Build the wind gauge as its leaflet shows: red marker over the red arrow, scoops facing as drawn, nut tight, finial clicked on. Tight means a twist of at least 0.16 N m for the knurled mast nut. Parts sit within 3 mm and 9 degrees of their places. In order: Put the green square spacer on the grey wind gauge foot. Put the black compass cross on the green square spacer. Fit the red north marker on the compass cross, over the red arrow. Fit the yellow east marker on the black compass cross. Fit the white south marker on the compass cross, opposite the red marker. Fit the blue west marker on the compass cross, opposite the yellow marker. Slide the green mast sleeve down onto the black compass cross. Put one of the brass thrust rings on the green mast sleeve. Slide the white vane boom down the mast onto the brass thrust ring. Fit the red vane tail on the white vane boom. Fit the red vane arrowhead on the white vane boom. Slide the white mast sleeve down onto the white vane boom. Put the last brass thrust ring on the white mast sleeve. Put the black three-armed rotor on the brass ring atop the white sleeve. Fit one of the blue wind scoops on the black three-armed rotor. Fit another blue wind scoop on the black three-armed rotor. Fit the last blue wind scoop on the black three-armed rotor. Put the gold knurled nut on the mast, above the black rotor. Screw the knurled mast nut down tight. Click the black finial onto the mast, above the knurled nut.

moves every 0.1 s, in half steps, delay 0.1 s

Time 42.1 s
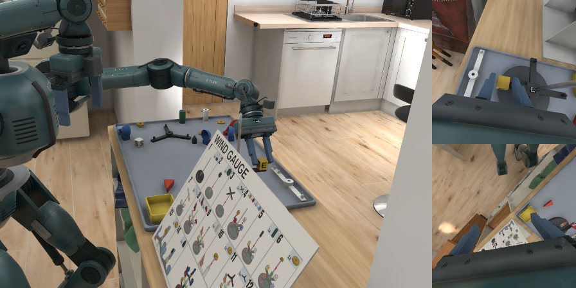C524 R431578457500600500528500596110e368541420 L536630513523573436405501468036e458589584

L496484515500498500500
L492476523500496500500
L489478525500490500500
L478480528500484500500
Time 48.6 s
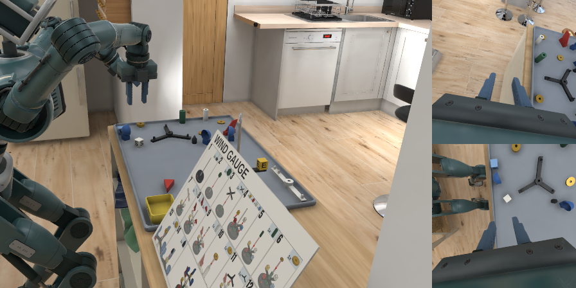C524 R440609567494599513590500544036e421547488 L426620658565573521531500405036e334578697

R498544521508570501500e504504502
R498546521507568500500e505502506
R498550521507568500500e507500512
R498552524507568500500e506496522
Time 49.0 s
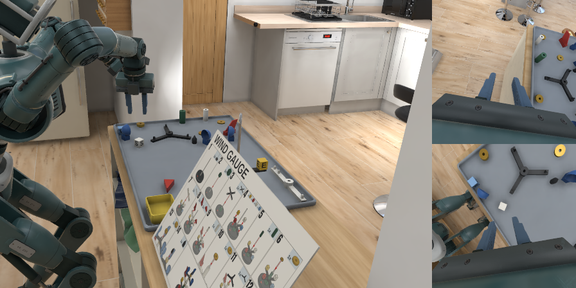C524 R439619571501598520600500494036e423548489 L426620658565573521531500405036e334577697

R498552524508566497500e510496530
R499550523508560497500e510496537
R499542518504544499500e505492538
R498528511502528499500e506498528
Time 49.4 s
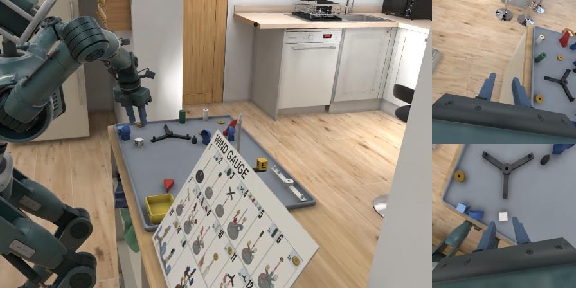C524 R439631576512597522586500450036e425547495 L426620658565573521531500405036e334577697

R499514506502514499500e505502511
Re501502502
hold
hold
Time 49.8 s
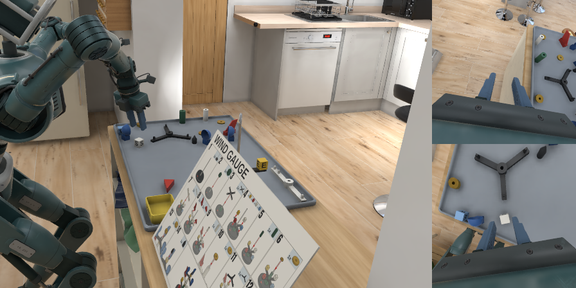C524 R439633578515597521581500442036e425546499 L426620658565573521531500405036e334578697

R500520500e514514502
R500540500e528528504
R498548501e527528510
R498548501e524528510
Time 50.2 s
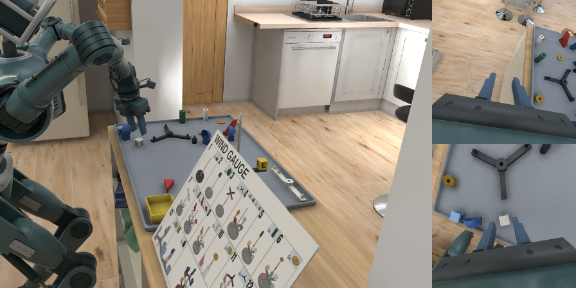C524 R439639578514597521582501442036e428550499 L426620658565573521531500405036e334577697

R500542500e524530505
R500532500502502499500e518524504
R500516500
R500504500500500500500
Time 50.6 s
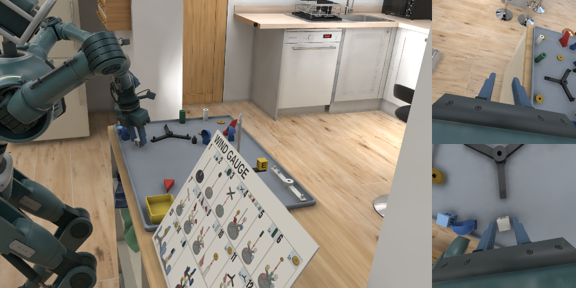C524 R439647578515596522581500441036e433555501 L426620658565573521531500405036e334578697

hold
R500500500500500500464
hold
hold
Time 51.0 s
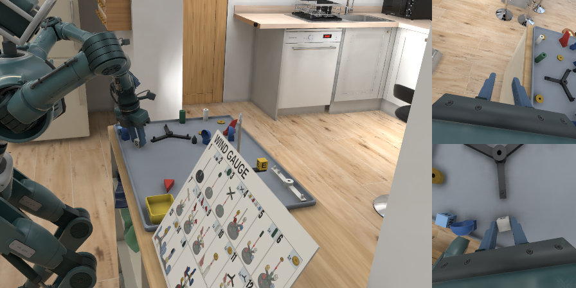C524 R439647578515596522581500442025e433556501 L426620658565573521531500405036e334578697

hold
R500496500
R500480500
R502464499500502500500
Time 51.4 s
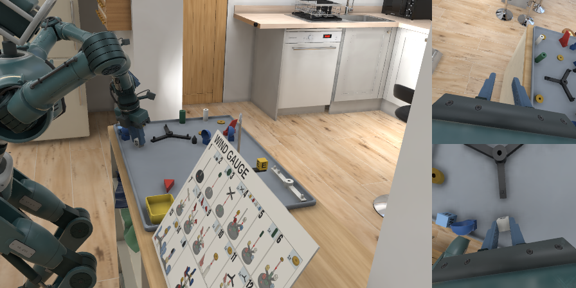C524 R439647578515597521581500442023e433556501 L426620658565573521531500405036e334578697

R509462489500504500500
R520466476500506500500
R540470453500508500500e491516437
R558476430500510500500e493536416
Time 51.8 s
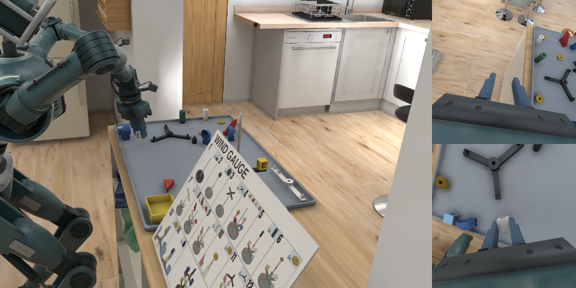C524 R442638574516596521579500439023e431554495 L426620658565573521531500405036e334578697

R567484419500512500500e491550410
R569486415498514501500e486552416
R570486417498516501500e484554423
R572484415499516498500e481548437
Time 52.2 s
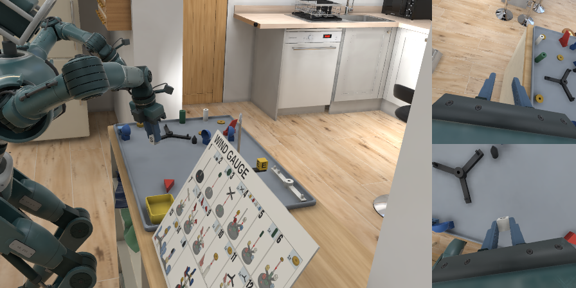C524 R457634556517597520573501432023e428564476 L426620658565573521531500405036e334578697

R570484417499516498500e478534449
R569484418499516498500
R570486417497518500500
R570486417498518501500
